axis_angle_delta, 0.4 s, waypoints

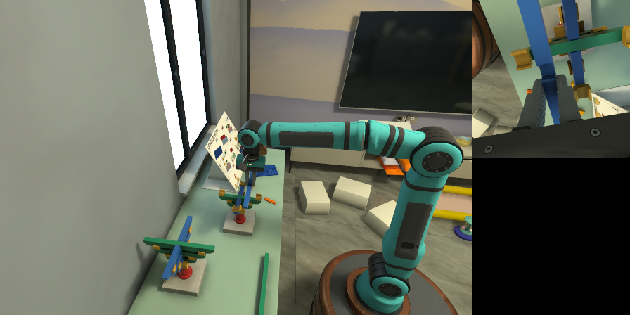R 662 -30 969, 0 -1 -100, 99 12 -1, 15. Camera 467 758 1639, 25 -79 -56, -95 -30 -2

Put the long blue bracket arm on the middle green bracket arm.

position: 3.9 0.7 -1.9; rotation: 0.21 -0.61 -0.76 0.7; gripper: 0.8
